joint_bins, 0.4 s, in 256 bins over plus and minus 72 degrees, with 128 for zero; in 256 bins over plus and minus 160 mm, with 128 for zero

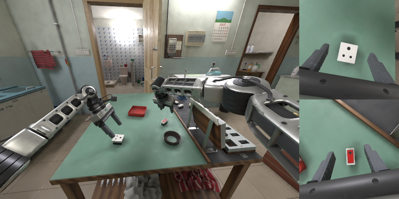R joints 104 19 -110 61 -103 80 86, 647 -217 113, 38 -37 -85, -69 -73 1, 60. L joints 73 17 -48 59 -96 100 -68, 552 75 84, -13 -48 -87, -97 26 0, 81. Torso joints 299. Base. Camera 131 -17 408, 91 -17 -39, -18 -98 0

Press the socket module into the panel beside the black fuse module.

123 120 126 121 126 130 141 139 128 128 128 128 128 128 128 188 128 128 128 128
